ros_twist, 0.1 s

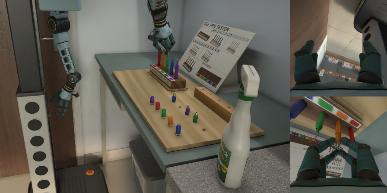R 502 -73 1061, 36 21 -91, -51 86 0, 10, tips 18 -14 130, 19 12 130, -19 6 130, -19 -6 130. L -20 283 643, -51 8 -86, 27 -93 -25, 112, tips 19 66 131, 19 -66 131, -19 -66 131, -19 66 131. Base. Camera 15 -1149 1323, 32 86 -40, 94 -32 5

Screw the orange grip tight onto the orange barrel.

right_twist: {linear: {x: 0.001, y: -0.034, z: 0.001}, angular: {x: 0.02, y: 0.00, z: -2.25}}
right_gripper: {position: 0.000}
right_thumb: {thumb_x: 0.000, thumb_y: 0.000, thumb_z: 0.000}
right_index: {index_x: 0.000, index_y: 0.000, index_z: 0.000}
right_middle: {middle_x: 0.000, middle_y: 0.000, middle_z: 0.000}
right_ring: {ring_x: 0.000, ring_y: 0.000, ring_z: 0.000}
left_twist: {linear: {x: 0.000, y: 0.000, z: 0.000}, angular: {x: 0.00, y: 0.00, z: 0.00}}
left_gripper: {position: 0.112}
left_thumb: {thumb_x: 0.000, thumb_y: 0.000, thumb_z: 0.000}
left_index: {index_x: 0.000, index_y: 0.000, index_z: 0.000}
left_middle: {middle_x: 0.000, middle_y: 0.000, middle_z: 0.000}
left_ring: {ring_x: 0.000, ring_y: 0.000, ring_z: 0.000}
cmd_vel: {linear: {x: 0.000, y: 0.000}, angular: {z: 0.00}}
